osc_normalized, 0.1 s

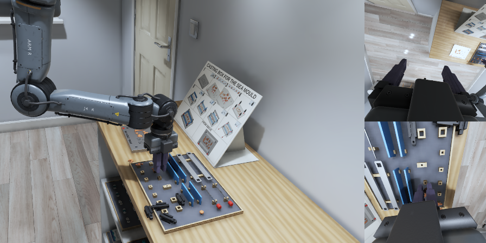R 333 -320 55, 1 0 -100, -99 -13 0, 11. L 440 374 555, 0 0 -100, 0 -100 0, 94. Base. Camera -6 -1152 665, 39 81 -44, 91 -40 8

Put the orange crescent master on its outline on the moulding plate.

[0.006, 0.125, 0.003, 0.001, -0.001, -0.006, 0.82, 0.000, 0.000, 0.000, 0.000, 0.000, 0.000, -1.00, 0.000, 0.000, 0.000]
